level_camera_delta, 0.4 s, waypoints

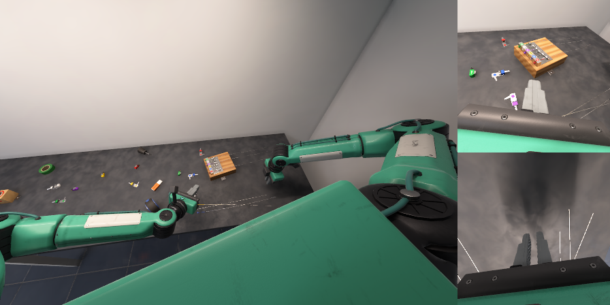R 202 704 374, -6 100 -2, 23 -1 -97, 11. L -147 640 302, 31 47 83, 93 0 -36, 0. Base. Head -22 51. Camera 754, 0 78 62, 100 0 0

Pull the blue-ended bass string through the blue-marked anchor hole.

R481517432504504485500 L500500500 B500500500
